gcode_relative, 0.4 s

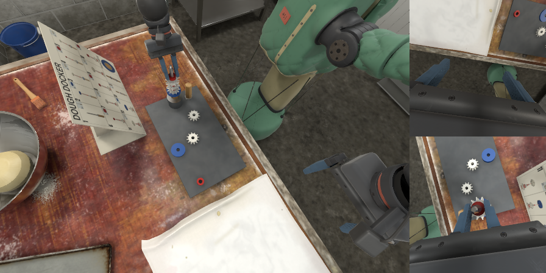R 738 72 201, 1 50 -86, 100 -3 0, 26. L 604 605 380, 0 0 -100, 0 -100 0, 110. Camera 858 502 737, -22 -29 -93, -90 43 8

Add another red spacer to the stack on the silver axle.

T1 G91 G1 X-0.6 Y-0.1 Z-6.1 A0.0 B0.0 C0.0 S18.5
T2 G91 G1 X0.1 Y-0.1 Z0.0
